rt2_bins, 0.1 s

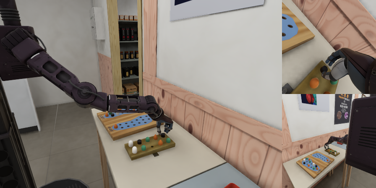R 567 -433 46, -1 0 -100, 100 0 -1, 26, tips 13 20 105, 20 59 106, 5 58 105, -8 34 55, -18 33 50. Camera 100 -945 491, 52 79 -33, 83 -55 -2

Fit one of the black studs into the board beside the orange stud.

0 128 128 125 128 128 128 200 128 130 128 128 126 128 128 126 128 128 128 128 128 128 128
